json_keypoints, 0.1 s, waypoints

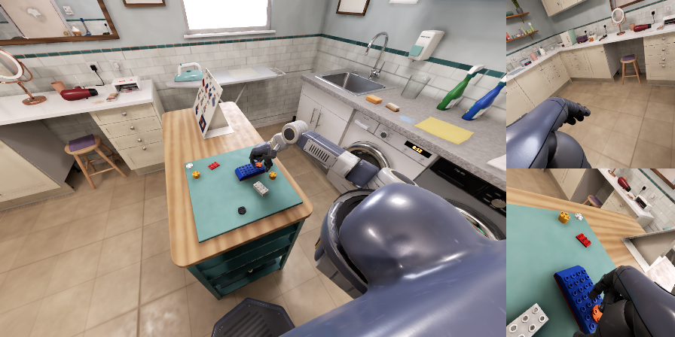R 519 -355 78, 1 3 -100, 91 41 2, 32, tips 15 14 124, 15 79 125, 6 43 75, -10 40 66, -22 39 59. L 234 389 246, 35 -17 -92, -79 -58 -19, 96, tips 15 12 123, 21 -106 124, 4 -106 125, -13 -107 122, -28 -104 102. Base. Head -33 45. Camera 100 -45 592, 59 -38 -71, -55 -84 0
{"right": {"points": [518.5, -357.6, 197.5, 495.3, -365.2, 77.1, 543.0, -343.8, 77.9], "thumb": [15.1, 13.6, 124.3], "index": [14.9, 78.6, 125.4], "middle": [6.1, 43.2, 74.6], "ring": [-9.8, 40.1, 65.8], "little": [-21.6, 39.0, 59.3]}, "left": {"points": [191.8, 409.8, 356.0, 187.9, 355.3, 234.5, 279.7, 422.6, 256.7], "thumb": [15.0, 12.0, 123.1], "index": [21.1, -105.6, 124.2], "middle": [4.0, -106.2, 125.3], "ring": [-12.6, -106.9, 121.5], "little": [-28.2, -104.4, 102.2]}, "base": [0.0, 0.0, 0.000], "head": [-0.580, 0.791]}

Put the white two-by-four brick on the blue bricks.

{"right": {"points": [491.4, -335.9, 197.1, 483.3, -360.6, 77.5, 518.0, -327.2, 77.9], "thumb": [14.9, 16.4, 124.4], "index": [14.9, 74.7, 125.4], "middle": [6.1, 43.2, 73.6], "ring": [-9.9, 40.3, 64.2], "little": [-20.8, 39.3, 58.8]}, "left": {"points": [192.0, 409.7, 356.0, 188.2, 355.1, 234.4, 280.0, 422.4, 256.8]}, "base": [-0.2, -0.2, 0.000], "head": [-0.573, 0.790]}
